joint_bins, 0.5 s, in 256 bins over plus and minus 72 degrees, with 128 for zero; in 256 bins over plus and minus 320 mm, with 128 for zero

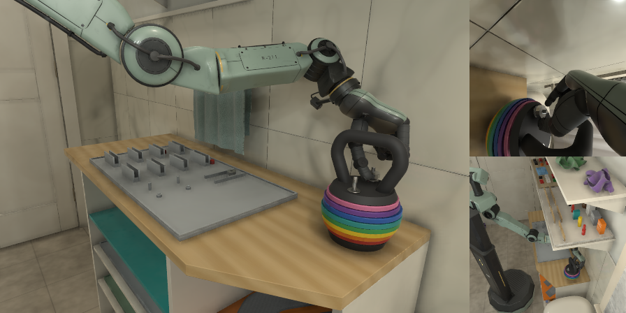R joints 63 47 49 -39 -72 19, 298 -720 135, -48 -2 -88, 5 -100 -1, 17, tips 18 31 149, 21 81 150, 8 52 90, -13 48 80. Torso joints 642. Base. Camera -331 -515 345, 95 13 -29, 14 -99 1

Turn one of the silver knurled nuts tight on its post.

127 120 143 129 121 124 34 128 128 128 128 128 128 128 128 128 128 128 128 128 128 128 128
